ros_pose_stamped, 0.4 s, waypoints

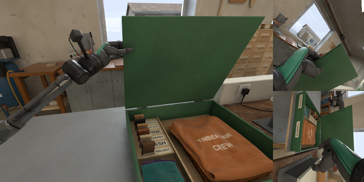R 343 -543 1135, 58 -26 -77, 41 91 1, 40, tips 15 9 124, 15 84 125, 6 44 74, -10 40 66, -21 39 59. L 658 116 1278, 43 -90 4, -85 -42 -31, 18, tips 15 -30 124, 21 -63 125, 4 -63 125, -13 -63 121, -27 -65 109. Base. Head 8 18. Camera 149 13 1331, 90 13 -42, 14 -99 -2
right_pose: {position: {x: 0.3429, y: -0.5426, z: 1.1353}, orientation: {x: 0.199, y: 0.920, z: -0.068, w: 0.331}}
right_gripper: {position: 0.0395}
right_thumb: {thumb_x: 0.0152, thumb_y: 0.0093, thumb_z: 0.1243}
right_index: {index_x: 0.0145, index_y: 0.0840, index_z: 0.1254}
right_middle: {middle_x: 0.0062, middle_y: 0.0437, middle_z: 0.0743}
right_ring: {ring_x: -0.0098, ring_y: 0.0403, ring_z: 0.0661}
right_little: {little_x: -0.0211, little_y: 0.0389, little_z: 0.0593}
left_pose: {position: {x: 0.6577, y: 0.1165, z: 1.2780}, orientation: {x: 0.523, y: -0.456, z: 0.661, w: 0.284}}
left_gripper: {position: 0.0181}
left_thumb: {thumb_x: 0.0149, thumb_y: -0.0300, thumb_z: 0.1241}
left_index: {index_x: 0.0209, index_y: -0.0632, index_z: 0.1253}
left_middle: {middle_x: 0.0036, middle_y: -0.0630, middle_z: 0.1251}
left_ring: {ring_x: -0.0130, ring_y: -0.0634, ring_z: 0.1214}
left_little: {little_x: -0.0271, little_y: -0.0653, little_z: 0.1091}
base: {forward: 0.0000, left: 0.0000, turn_left: 0.000}
head: {pan: 0.139, tilt: 0.315}

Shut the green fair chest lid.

right_pose: {position: {x: 0.3429, y: -0.5426, z: 1.1360}, orientation: {x: 0.195, y: 0.919, z: -0.068, w: 0.337}}
right_gripper: {position: 0.0393}
right_thumb: {thumb_x: 0.0148, thumb_y: 0.0091, thumb_z: 0.1243}
right_index: {index_x: 0.0145, index_y: 0.0842, index_z: 0.1254}
right_middle: {middle_x: 0.0063, middle_y: 0.0431, middle_z: 0.0743}
right_ring: {ring_x: -0.0099, ring_y: 0.0403, ring_z: 0.0663}
right_little: {little_x: -0.0210, little_y: 0.0395, little_z: 0.0586}
left_pose: {position: {x: 0.6363, y: 0.1098, z: 1.2780}, orientation: {x: 0.504, y: -0.479, z: 0.664, w: 0.276}}
left_gripper: {position: 0.0180}
left_thumb: {thumb_x: 0.0150, thumb_y: -0.0299, thumb_z: 0.1241}
left_index: {index_x: 0.0209, index_y: -0.0626, index_z: 0.1255}
left_middle: {middle_x: 0.0036, middle_y: -0.0631, middle_z: 0.1251}
left_ring: {ring_x: -0.0126, ring_y: -0.0638, ring_z: 0.1218}
left_little: {little_x: -0.0270, little_y: -0.0654, little_z: 0.1091}
base: {forward: -0.0001, left: -0.0003, turn_left: -0.001}
head: {pan: 0.135, tilt: 0.322}
